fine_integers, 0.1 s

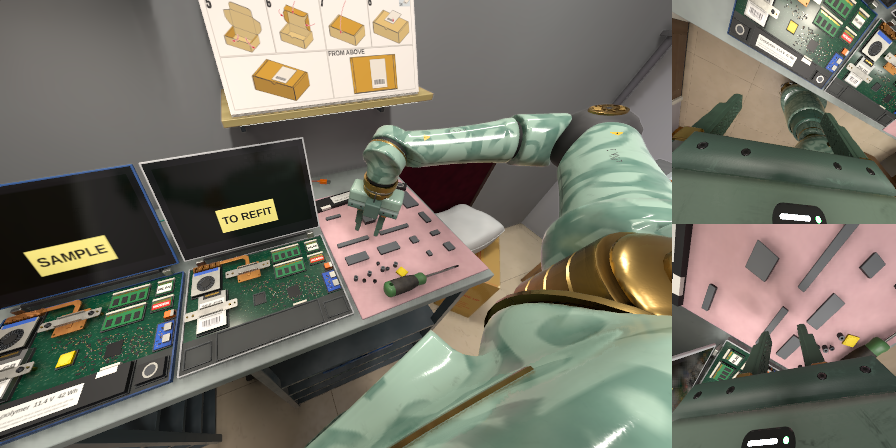R 414 -337 67, 6 5 -100, -81 -57 -8, 37. L 401 284 272, 0 0 -100, 0 -100 0, 110. Base. Head -36 46. Camera 150 -47 479, 56 -41 -72, -59 -81 0
41384,-33698,6674,-27218,14116,-454,3700,40110,28361,27216,31404,17,-3,11000,0,0,0,-6268,8030

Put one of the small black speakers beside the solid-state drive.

43121,-39664,6718,-24355,17986,-532,3700,40128,28357,27189,31414,17,-1,11000,-7,-5,-4,-6243,8030
